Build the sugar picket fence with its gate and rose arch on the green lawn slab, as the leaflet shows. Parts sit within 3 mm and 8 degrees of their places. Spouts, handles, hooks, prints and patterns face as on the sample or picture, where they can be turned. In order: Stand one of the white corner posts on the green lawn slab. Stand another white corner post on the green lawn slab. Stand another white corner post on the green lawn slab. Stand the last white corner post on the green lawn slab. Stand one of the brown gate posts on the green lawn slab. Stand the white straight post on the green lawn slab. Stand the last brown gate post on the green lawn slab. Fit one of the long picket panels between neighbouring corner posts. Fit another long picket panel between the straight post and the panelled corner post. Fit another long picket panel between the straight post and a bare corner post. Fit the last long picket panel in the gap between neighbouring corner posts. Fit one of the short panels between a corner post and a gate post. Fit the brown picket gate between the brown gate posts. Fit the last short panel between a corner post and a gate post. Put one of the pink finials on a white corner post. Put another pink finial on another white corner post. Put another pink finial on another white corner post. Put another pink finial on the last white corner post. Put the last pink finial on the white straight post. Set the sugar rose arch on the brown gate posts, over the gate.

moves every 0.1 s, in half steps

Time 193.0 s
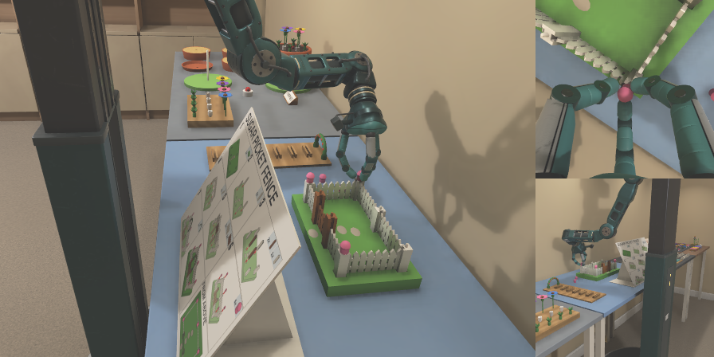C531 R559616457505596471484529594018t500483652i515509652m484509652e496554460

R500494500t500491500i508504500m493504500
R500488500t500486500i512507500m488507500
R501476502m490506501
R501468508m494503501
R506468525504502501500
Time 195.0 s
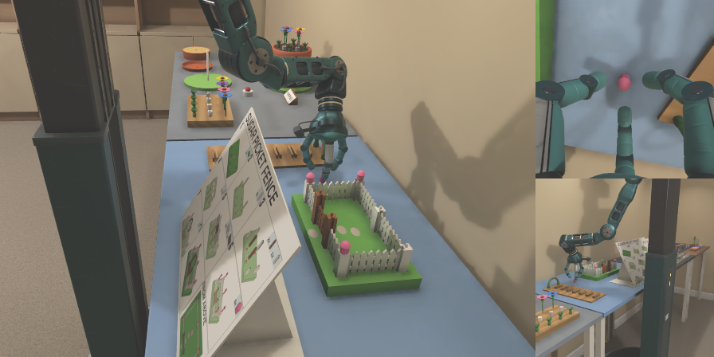C531 R543630486501600500499500600047t500468653i527516653m472516653e491555465

R500520500501500502500t500511500i490494500m510494500
R501526502t500512500i489494500m511493500
R503526501t500512500i489494500m511494500
R502520499t500503499i496498498m505497498
R500510500t500505498i493496497m507496497
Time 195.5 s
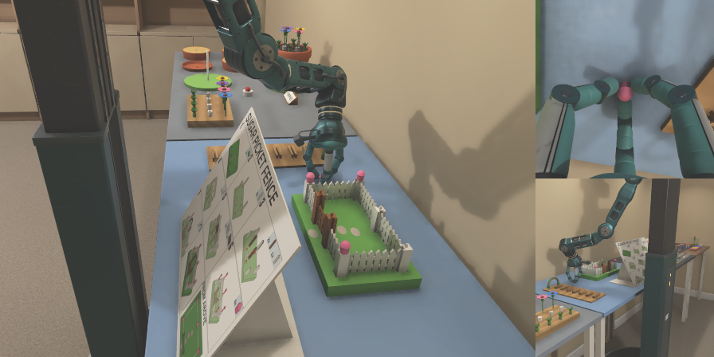C531 R543636486500600500499500600018t500483652i515509652m485508652e494554467

R500504500t500501500i499500500m501499500
Rt500504499i496497499m505497499
Rt500504499i495497498m506497498
hold
Ri495497498
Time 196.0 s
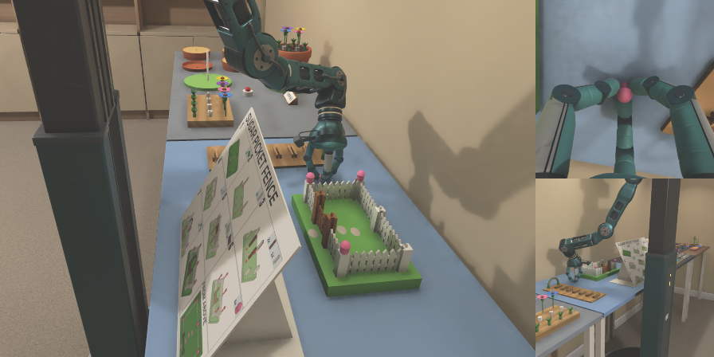C531 R543636486500600500499500600014t500484652i513508652m487507652e494553467

hold
R499494498
R504482499
R519460494501502497500
R537436486503504497500
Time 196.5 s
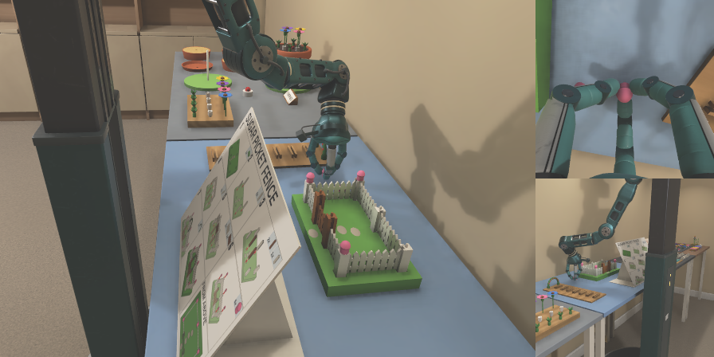C531 R545630485501600501500499600013t500484652i513507652m487507652e493554466

R559414470505506496500
R578404455504510494500
R591406432504512492500
R591420413502514493500
R586442396501514496500
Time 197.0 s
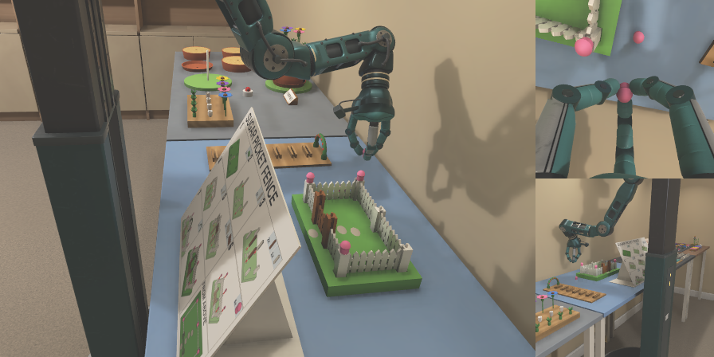C531 R567608469506600504510495599013t500484652i513507652m487507652e502551460

R574464385499514496500
R559484373497514497500
R543494370497514499500
R526502363498514501500
R510508360496514501500
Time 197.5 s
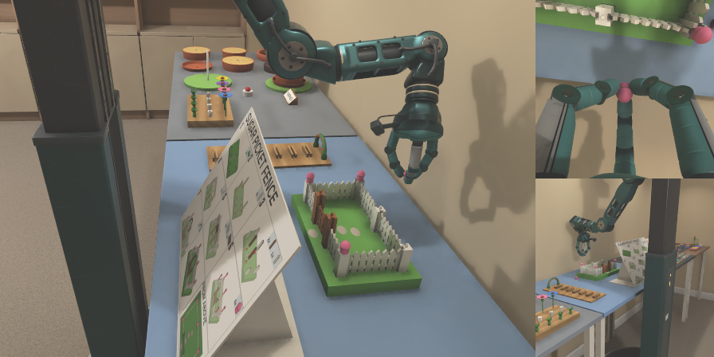C531 R579605434507600503522496597013t500484652i513507652m487507652e513547448

R494516361497514503500
R478520364497514505500
R466524379498512507500
R461524395496510508500
R467522425498508507500
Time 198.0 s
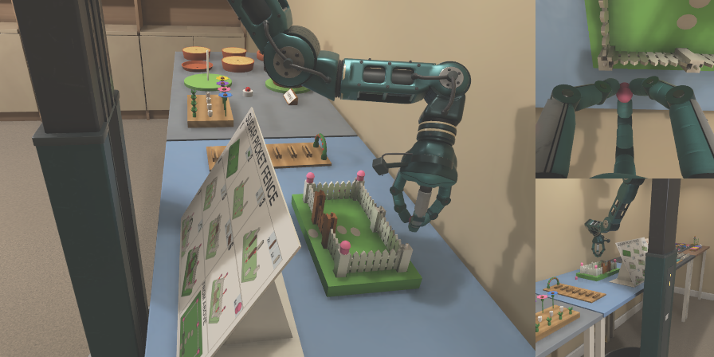C531 R572610402501600501533499594013t500484652i513507652m487507652e513546434

R473520450
R485512475499502503500
R493506492
R499502498
hold
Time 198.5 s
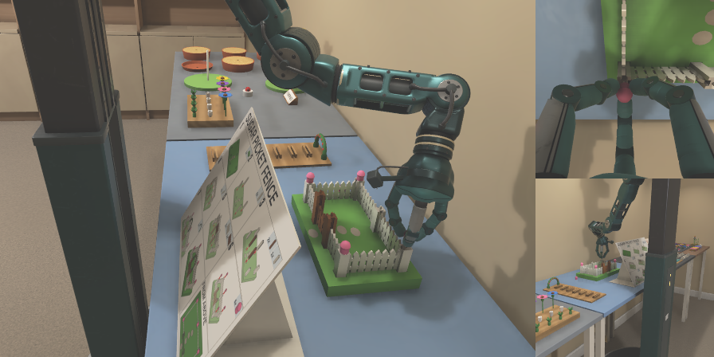C531 R569613397500600500535500594013t500484652i513507652m487507652e512546431

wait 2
R501502502
R501504502497500499500
R503504501
R503504501
R502506499
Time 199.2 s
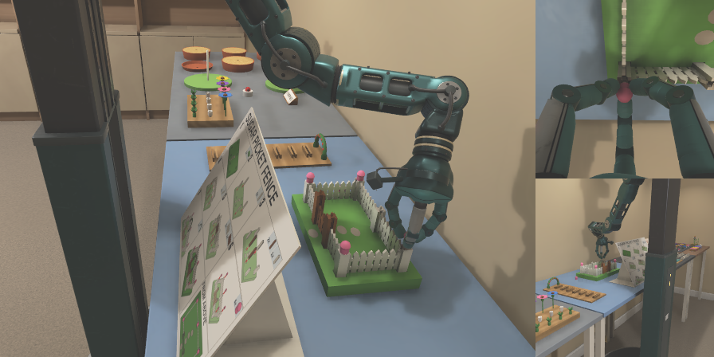C531 R569614397500600499535501594013t500484652i513507652m487507652e512546432

R500506500
R500506500
R500508500
R500508500
R500506500
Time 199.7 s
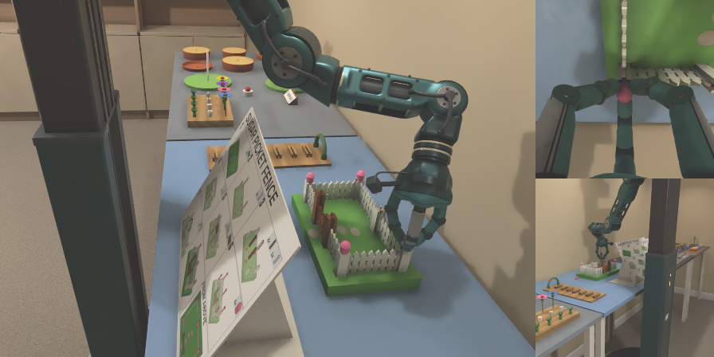C531 R569616397500600499535501594013t500484652i513507652m487507652e513546431

R500504500
R500504500
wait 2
R500500500t500502499i497498498m503498498
Rt500501500i499499500m501499500
R500498500t500499500i501500500m499500500
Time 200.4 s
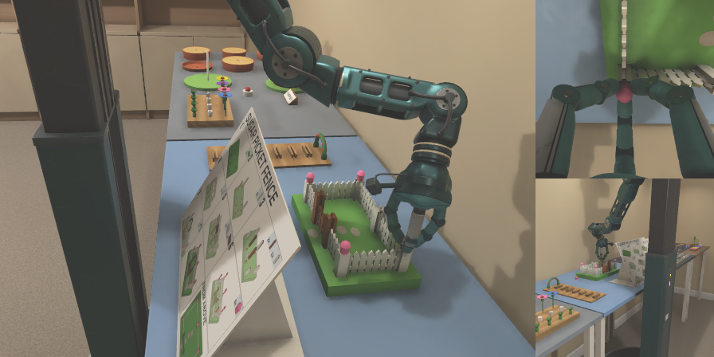C531 R569616397500600499535501594014t500484652i513508652m487507652e513546431

Ri501501500m499501500
Rt500498500i502501500m498501500
Rt500497500i502501500m498501500
R500494500t500494500i505503500m494503500
R501486502t500489500i510506500m490506500
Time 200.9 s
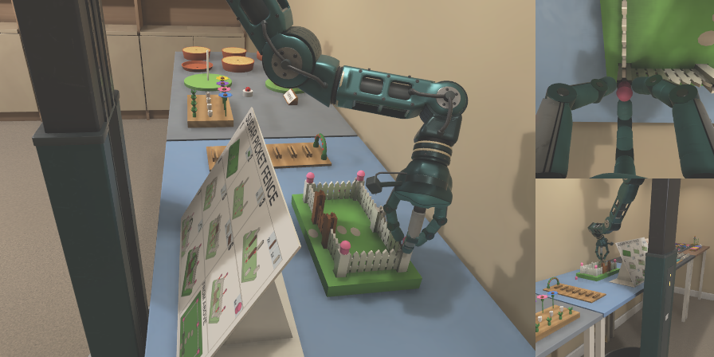C531 R569615397500600499535501594023t500479652i517510652m483510652e513546431

R499472504t500488500i511507500m488507500
R501460510
R504456526
R507458546
R507470573502498499500
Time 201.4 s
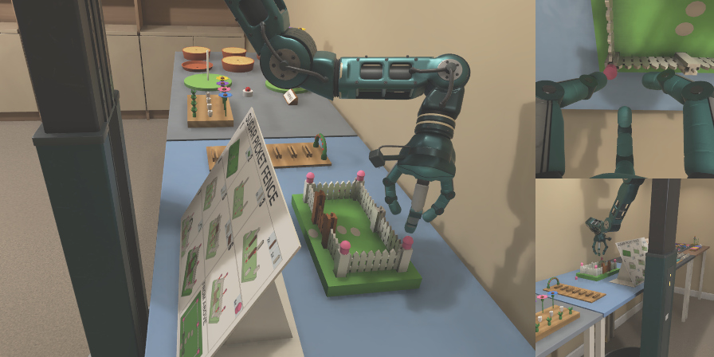C531 R570605405501600499534501594046t500468652i527516652m473516652e512547434

R509484596502496499500
R504494613502496499500
R499498623502496499500
R488502624504496499500
R483502621504496499500
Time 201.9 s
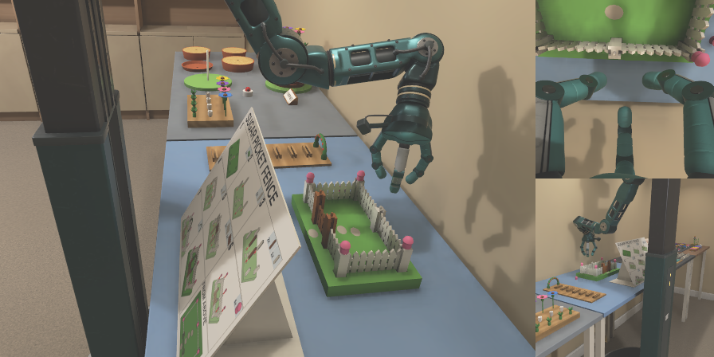C531 R570604435502600501531499595047t500468652i527516652m472516652e509549446

R488502618503492495500
R497502617503486489500
R494508614503484489500
R485514608503486491500
R470528594504492494500
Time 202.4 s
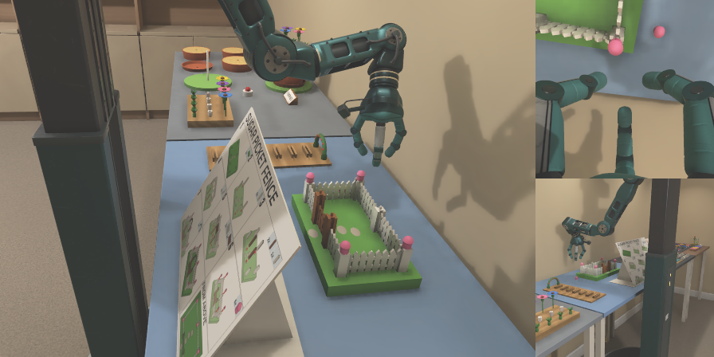C531 R567606465510599503520496598047t500468652i527516652m472516652e503551457

R458542577504498501500
R451554550501504508500
R450562527496508514500
R458564508496508514500
R474560498497506509500
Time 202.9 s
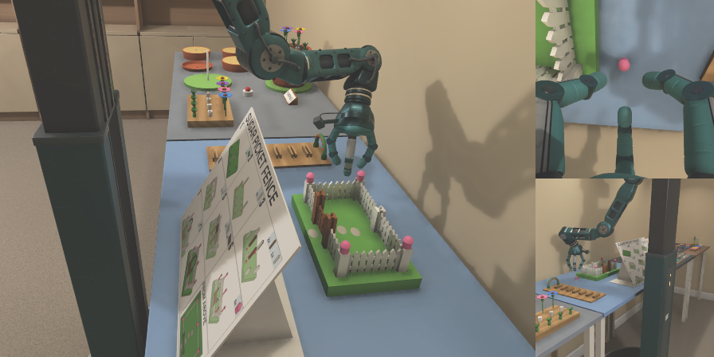C531 R555622474502600501525499597047t500468652i527516652m472516652e500552462

R486550496
R495540497499502503500
R500526500
R503514501
R500506500
